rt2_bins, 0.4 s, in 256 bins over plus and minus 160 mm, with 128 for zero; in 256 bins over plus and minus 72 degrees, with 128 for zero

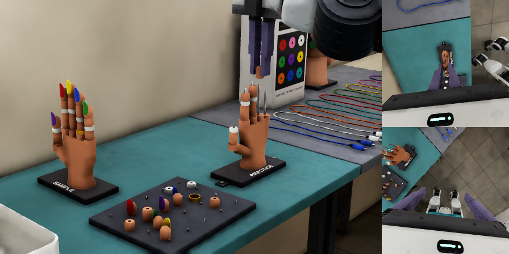R 371 45 348, 0 0 -100, -1 -100 0, 128. L 501 345 237, 0 0 -100, -61 -79 0, 17. Camera -824 390 553, 94 8 -32, 8 -100 0

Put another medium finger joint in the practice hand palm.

0 128 128 128 128 128 128 0 129 127 116 128 128 128 255
